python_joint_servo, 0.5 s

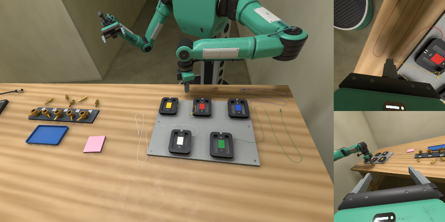R joints 25 26 9 114 -87 80 -27, 575 -229 185, 39 91 -16, 90 -41 -14, 110. L joints 84 58 -85 111 -94 90 20, 544 291 37, 2 0 -100, 56 83 1, 0. Torso joints 503. Camera 1005 722 586, -40 -55 -74, -71 70 -13
right.servo_j([0.436, 0.449, 0.159, 1.990, -1.517, 1.398, -0.470])
right.gripper.move(0.110)
left.servo_j([1.470, 1.004, -1.486, 1.945, -1.641, 1.579, 0.341])
left.gripper.move(0.000)
torso.move(0.503)

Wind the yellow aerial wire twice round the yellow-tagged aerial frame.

right.servo_j([0.436, 0.449, 0.159, 1.989, -1.516, 1.398, -0.471])
left.servo_j([1.462, 0.855, -1.475, 1.842, -1.639, 1.597, 0.750])
left.gripper.move(0.002)
